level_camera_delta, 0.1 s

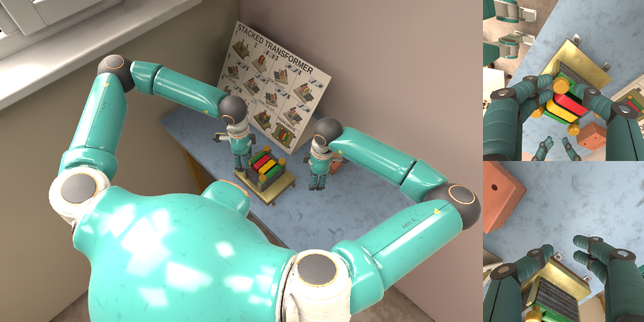R 178 840 464, 0 100 -1, -3 -1 -100, 25, tips 0 -22 145, 12 21 147, -12 20 146. L -28 802 513, 11 99 -1, 20 -1 98, 27, tips 0 23 145, 12 -22 147, -12 -21 147. Base. Camera 916, -5 84 54, 100 6 0

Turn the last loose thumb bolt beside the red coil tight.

R500500500t500500500i500500500m500501500 L498500500494441501499t500500500i500500500m500500500 B500500500
